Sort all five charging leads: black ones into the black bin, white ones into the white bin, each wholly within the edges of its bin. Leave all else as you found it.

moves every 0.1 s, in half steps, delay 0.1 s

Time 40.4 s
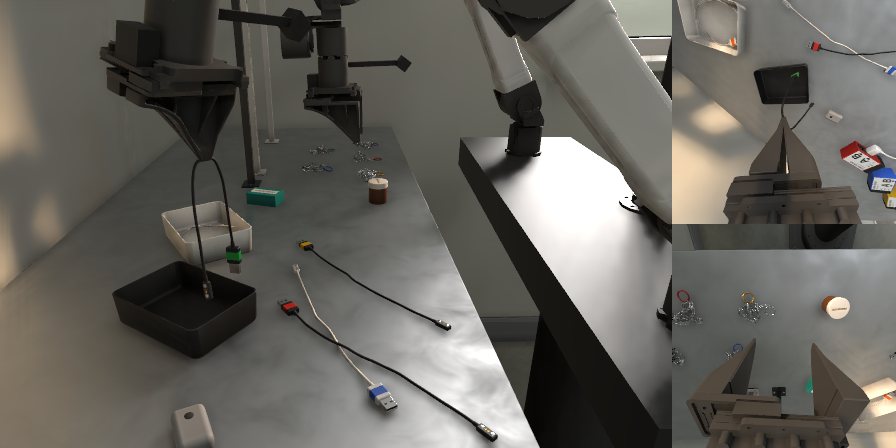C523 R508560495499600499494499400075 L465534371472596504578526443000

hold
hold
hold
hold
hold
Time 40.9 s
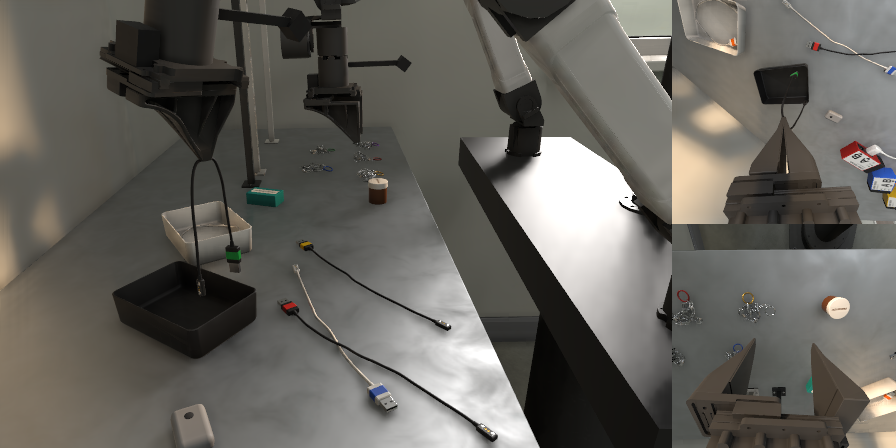C523 R508560495499600499494499400075 L465534371472596504578526443000

hold
hold
hold
hold
hold
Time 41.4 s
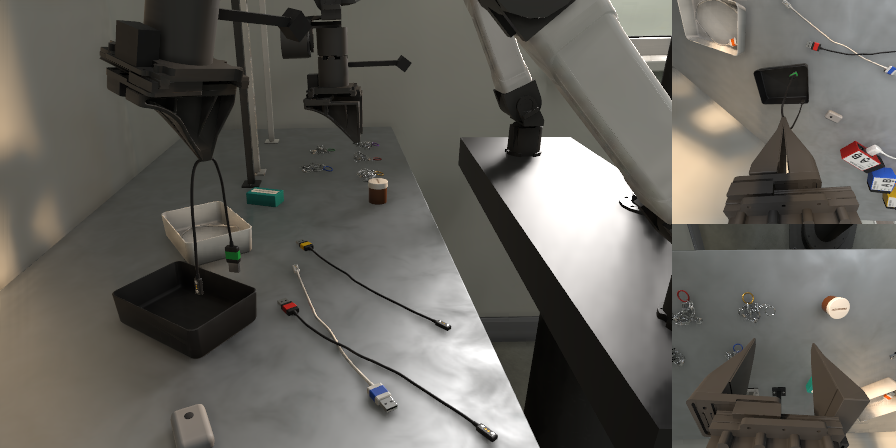C523 R508560495499600499494499400075 L465534371472596504578526443000

hold
hold
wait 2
L492508498502496502500
L486514494502496506500
L490524490504496508500
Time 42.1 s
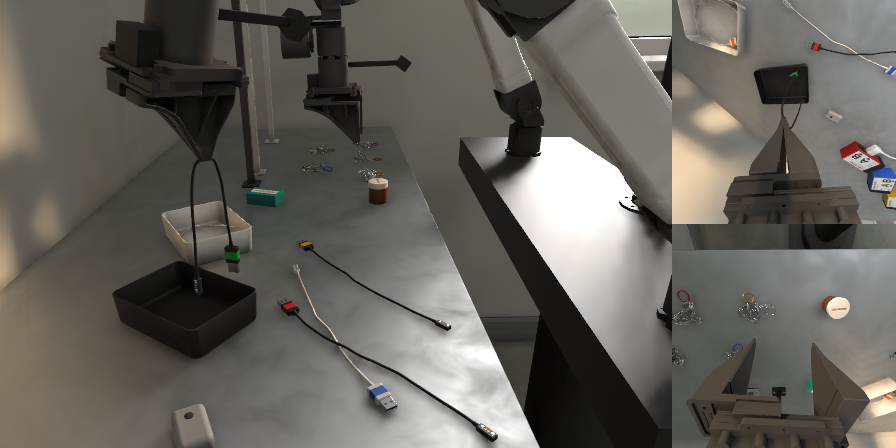C523 R508560495499600499494499400075 L465534371471596504578526443000

L500526484504494508500
L510522478502494508500
L516518476502494508500
L514522482
L506530488502496504500
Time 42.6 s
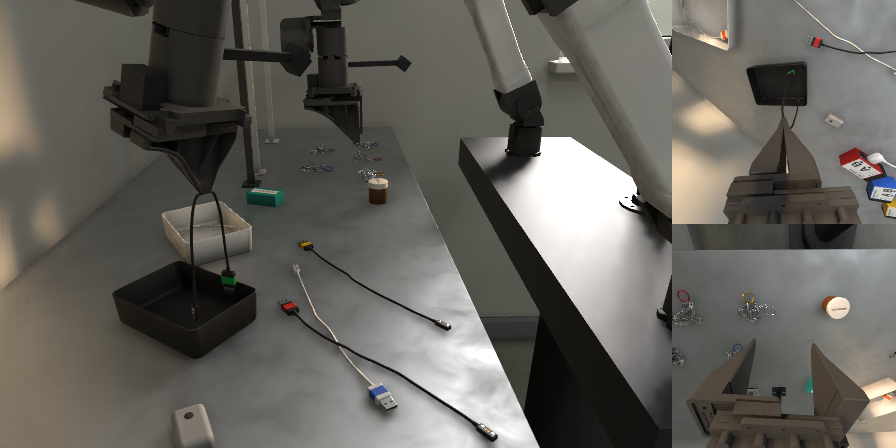C523 R508560495499600499494499400075 L465542368469595504579528446000

L488542506502500500500
L474546522502504498500
L460546534500506496500
L450544546500506494500
L444542552500508496500
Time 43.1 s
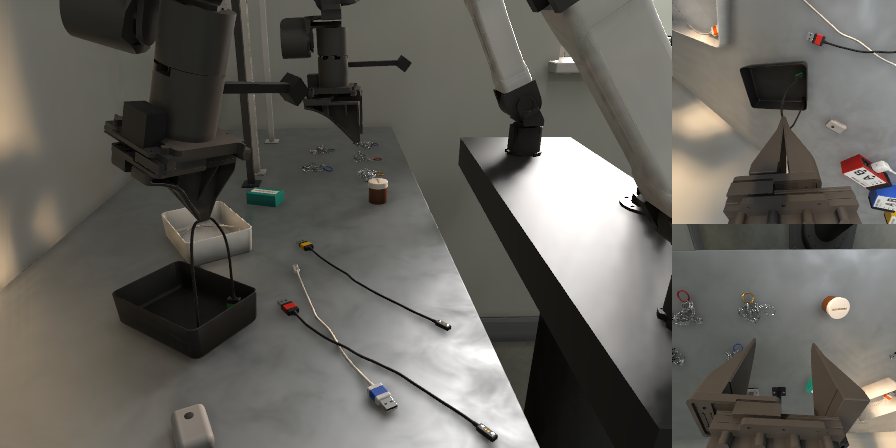C523 R508560494499600499494499400075 L463550369468595505579529445000

L446542550500508498500
L446544548500506502500
L446548544502506506500
L452554538
L460558532502504502500
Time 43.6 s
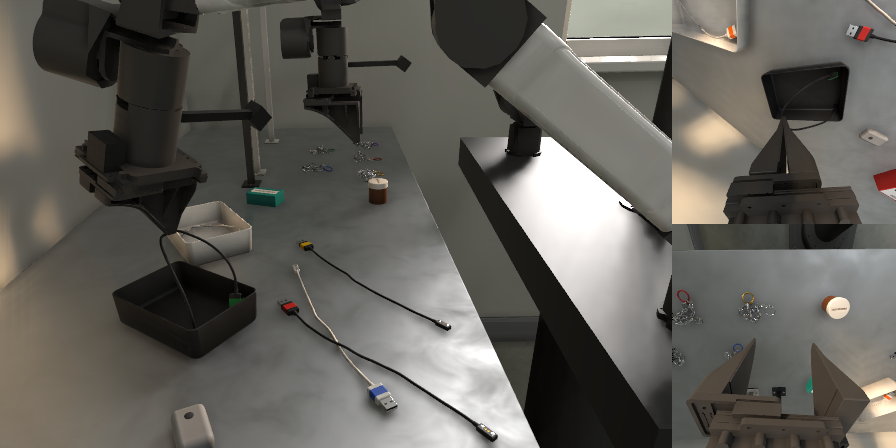C523 R508560495499600499494499400075 L450558379467594507575531441000

L468562526
L476564522
L484564516500500498500
L490562510498500496500
L498560502498500494500
